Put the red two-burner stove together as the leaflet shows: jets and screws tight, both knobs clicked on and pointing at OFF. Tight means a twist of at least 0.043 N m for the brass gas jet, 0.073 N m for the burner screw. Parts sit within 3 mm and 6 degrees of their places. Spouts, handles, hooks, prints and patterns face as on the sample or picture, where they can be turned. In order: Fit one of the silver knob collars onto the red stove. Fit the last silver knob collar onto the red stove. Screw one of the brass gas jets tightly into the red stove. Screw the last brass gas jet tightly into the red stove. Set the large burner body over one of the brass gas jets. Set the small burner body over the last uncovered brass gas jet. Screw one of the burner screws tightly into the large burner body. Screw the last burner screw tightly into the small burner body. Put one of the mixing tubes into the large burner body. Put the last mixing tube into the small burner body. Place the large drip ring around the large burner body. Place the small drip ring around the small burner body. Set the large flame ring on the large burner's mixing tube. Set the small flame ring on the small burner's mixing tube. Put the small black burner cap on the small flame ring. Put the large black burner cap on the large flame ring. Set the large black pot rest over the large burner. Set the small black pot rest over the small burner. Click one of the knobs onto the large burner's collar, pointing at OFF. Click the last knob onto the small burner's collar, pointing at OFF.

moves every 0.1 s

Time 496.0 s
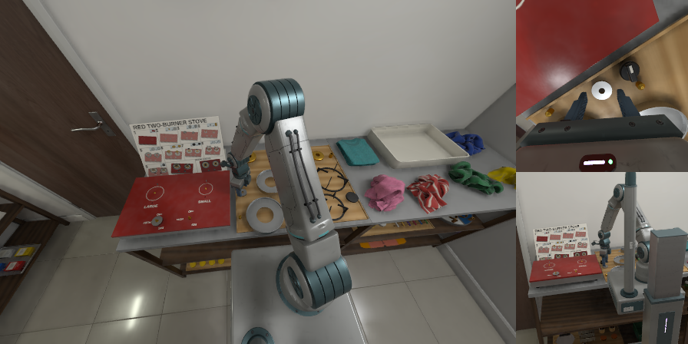C551 R478684367500600500537500593055e506550330

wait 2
R499506500
R499512500501500500500
R499515500
R500511500
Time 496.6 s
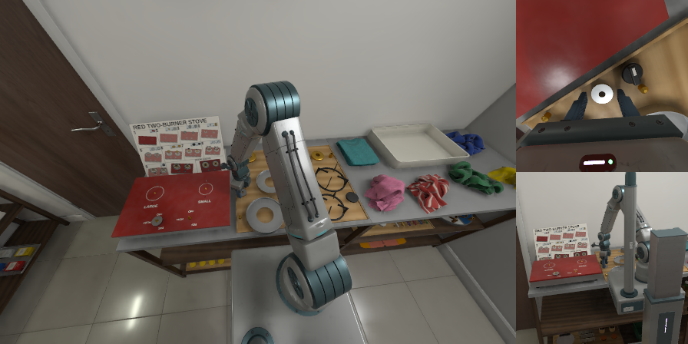C551 R478688367500600500537500593055e504552332

R501506500
hold
R500500500
R500500500500500501460
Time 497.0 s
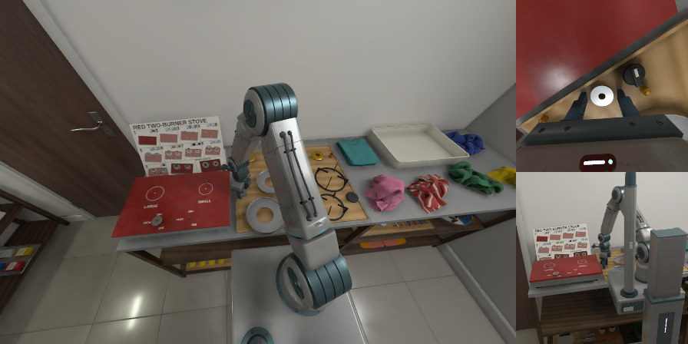C551 R478689367500600500537500593055e503553333

R500500500500500501460
R500500500500500500460
R500500500500500500490
R500500500500500500490
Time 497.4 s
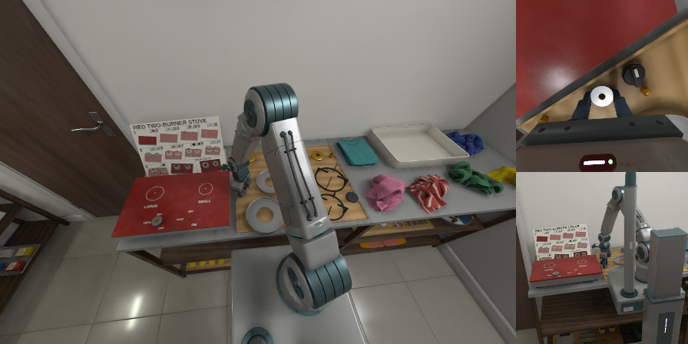C551 R478689367500600500537500593039e503553333

R500500500500500500490
R500500500
hold
hold
hold
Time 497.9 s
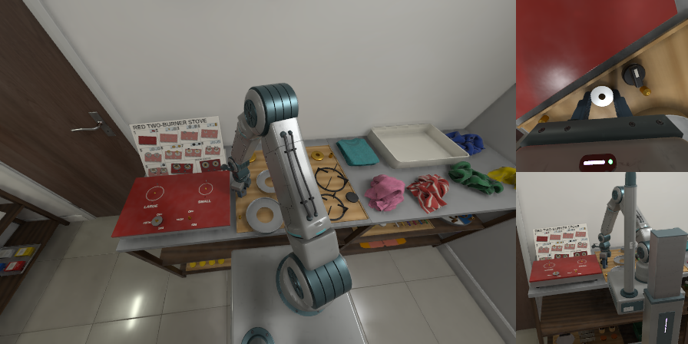C551 R478689367500600500537500593039e504553333

hold
R500483500
R499465499
R496450496500501500500
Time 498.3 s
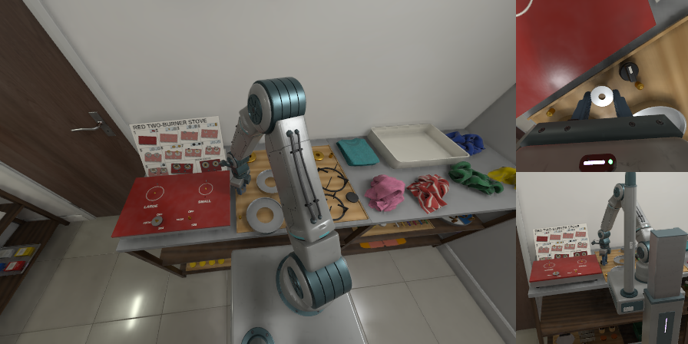C551 R477680367500600501537500593039e506549330

R491448491500503500500
R479454483499506500500
R468465474499508500500
R459479468499510499500
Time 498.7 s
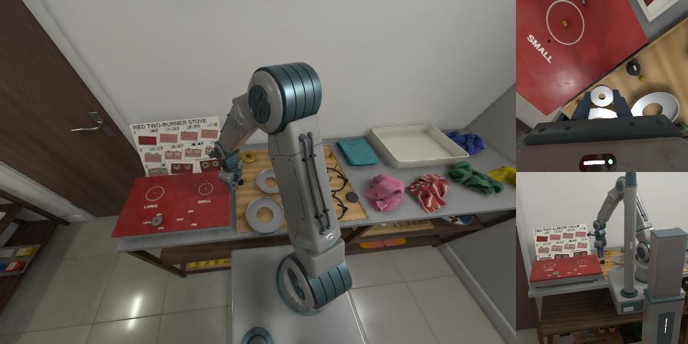C551 R468663359500600500546500589039e507539317

R456488465500512499500
R454493463500513500500
R454494463500512500500
R454495463499512500500
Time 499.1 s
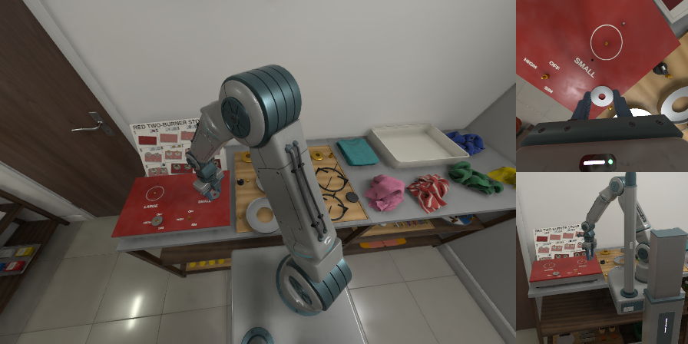C551 R449660344500600500560499580039e497537308

R455495464499512500500
R456495464500512500500
R459496466500511500500
R466502472500509501500
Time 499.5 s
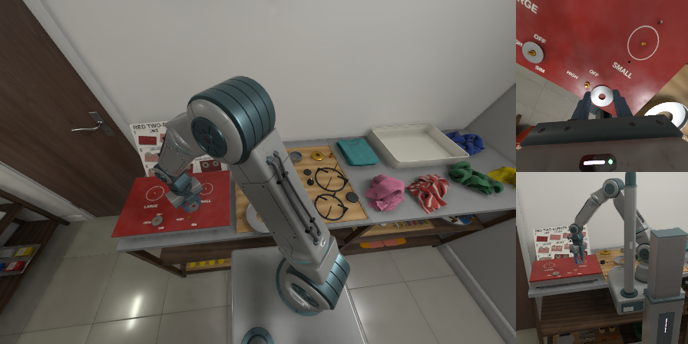C551 R433658332501600500572499570039e488538301

R474508480500507501500
R485511489
R494511495
R500511499
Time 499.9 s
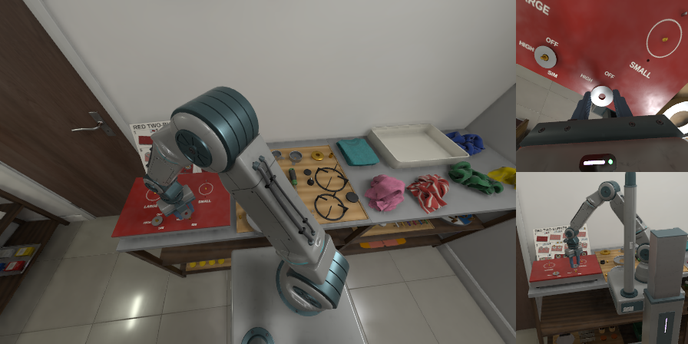C551 R426663326500600500576500565039e482541299

R501509500
R500505500
R500502500
hold
hold
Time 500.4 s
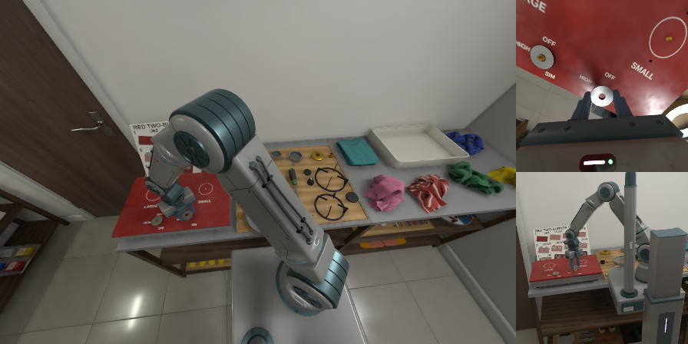C551 R425665326500600500576500565039e481542300

hold
R501501501
R501503501
R500505501
R500505500500501500500
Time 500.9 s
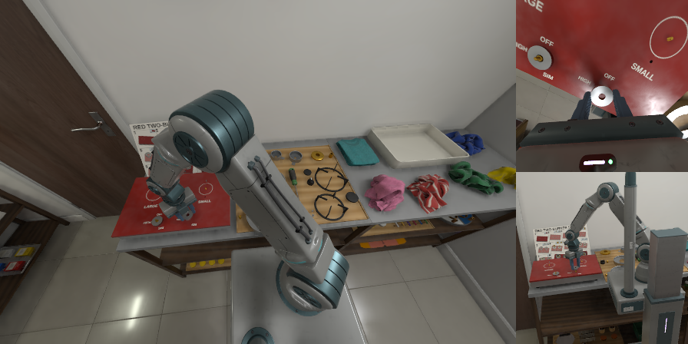C551 R426666326500600500576500565039e480543300

R500505500
R500505500
R500505500
R500505500
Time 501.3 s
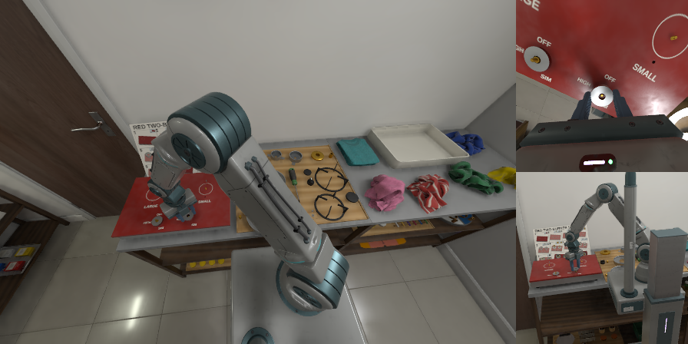C551 R425668326500600500576500565039e479544301

R501506500
R501506500e495503499
R500505500
R500505500
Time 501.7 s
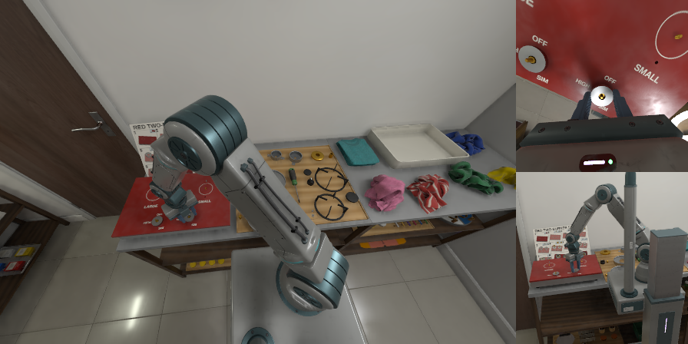C551 R426671326500600500576500565039e478545301

R500505500
R500505500
R500504500
hold
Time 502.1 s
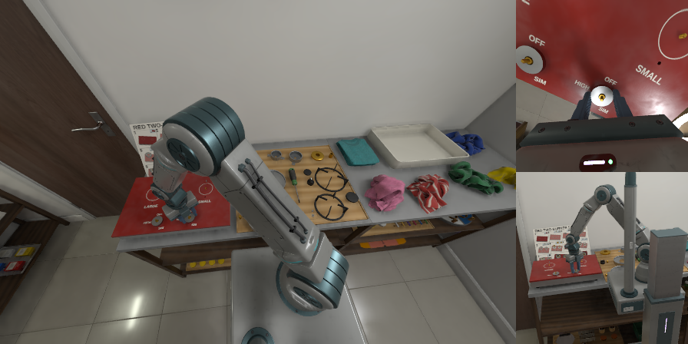C551 R425673326500600500576500565039e477546301

R500500500
hold
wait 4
R501500500500500500519
hold
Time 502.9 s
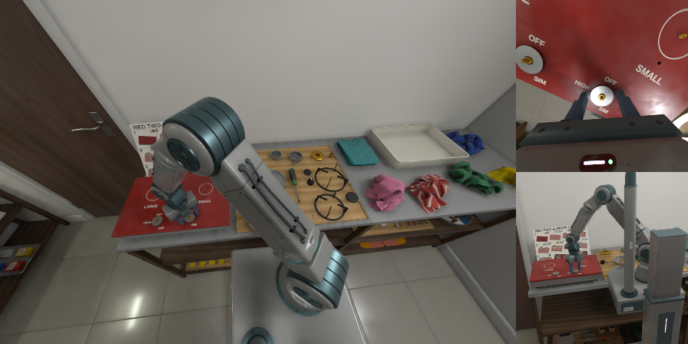C551 R426673326500600500576500565055e477546301

hold
hold
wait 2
R500483500
R503469503500499500470
